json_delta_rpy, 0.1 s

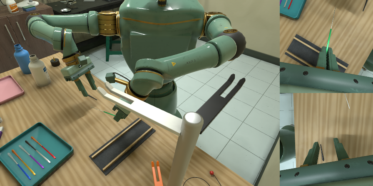R 446 -283 80, 19 32 -93, 87 -49 0, 38. L 586 -147 84, -7 -46 -88, -91 39 -13, 3. Camera 984 -58 534, -76 -3 -65, -4 100 0

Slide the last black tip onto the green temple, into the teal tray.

{"right": {"position": {"x": -10.1, "y": -2.7, "z": -8.9}, "rotation": {"roll": -1.3, "pitch": 0.8, "yaw": -0.6}}, "left": {"position": {"x": 6.1, "y": 3.1, "z": -2.0}, "rotation": {"roll": -0.6, "pitch": -1.6, "yaw": 0.0}, "grip": 0.00}}
